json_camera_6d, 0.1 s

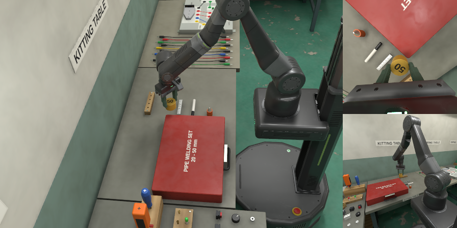R -6 -57 1534, 8 69 72, -75 52 -41, 49. Base. Camera 1191, -9 -69 -72
{"arm": {"position": [-0.006, -0.057, 1.534], "rotation": [0.658, 0.508, -0.556, -0.749, 0.521, -0.410], "gripper": 0.049}, "base": [0.000, 0.000, 0.000]}

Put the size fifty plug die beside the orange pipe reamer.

{"arm": {"position": [0.049, -0.062, 1.531], "rotation": [0.657, 0.506, -0.558, -0.749, 0.524, -0.407], "gripper": 0.039}, "base": [0.000, 0.000, 0.000]}
